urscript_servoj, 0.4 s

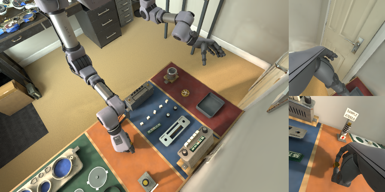R joints -1 8 85 0 -47 31, 483 -339 8, 7 16 -98, 91 -41 0, 6, tips 16 30 108, 22 59 109, 5 43 71, -11 40 63, -27 37 57. L joints -12 7 122 153 55 -76, 496 254 191, 79 -21 -58, -26 -97 -1, 96, tips 15 12 123, 26 -105 124, 5 -106 125, -16 -106 122, -40 -102 103. Torso joints 648. Base. Camera 681 -345 778, -41 28 -87, 67 73 -8
servoj([-0.0208, 0.1427, 1.4909, -0.0059, -0.8194, 0.5341]) # right
rq_move(239) # right
set_thumb([0.016, 0.030, 0.108]) # right
set_index([0.022, 0.059, 0.109]) # right
set_middle([0.005, 0.043, 0.071]) # right
set_ring([-0.011, 0.040, 0.063]) # right
set_little([-0.027, 0.037, 0.057]) # right
servoj([-0.2151, 0.1228, 2.1244, 2.6649, 0.9676, -1.3337]) # left
rq_move(0) # left
set_thumb([0.015, 0.012, 0.123]) # left
set_index([0.026, -0.105, 0.124]) # left
set_middle([0.005, -0.106, 0.125]) # left
set_ring([-0.016, -0.106, 0.122]) # left
set_little([-0.040, -0.102, 0.103]) # left
set_torso([0.648])
set_base([0.000, 0.000, 0.0000])

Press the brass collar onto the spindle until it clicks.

servoj([-0.1853, 0.1993, 1.8051, 0.0137, -0.9710, 0.5881]) # right
rq_move(249) # right
set_thumb([0.016, 0.033, 0.107]) # right
set_index([0.022, 0.056, 0.108]) # right
set_middle([0.005, 0.043, 0.069]) # right
set_ring([-0.011, 0.041, 0.061]) # right
set_little([-0.027, 0.038, 0.056]) # right
servoj([-0.2151, 0.1219, 2.1243, 2.6643, 0.9672, -1.3340]) # left
